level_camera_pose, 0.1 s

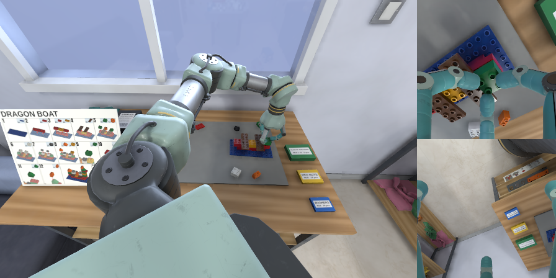R 423 229 -9, 0 100 0, -51 0 86, 142, tips 0 -82 147, 71 41 147, -71 41 147. L 254 534 510, 1 100 -3, 99 -1 -16, 22, tips 0 21 133, 15 -8 132, -17 -9 133. Base. Head 59 46. Camera 611, 0 72 69, 100 0 0
R606557248500600500449500586142t500500500i500500500m500500500 L563633378501600497599499484022t500500500i500500500m500500500 B500500500 E500500

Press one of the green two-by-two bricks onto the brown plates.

L563634377501600497599499484008t500494497i495503497m507505495
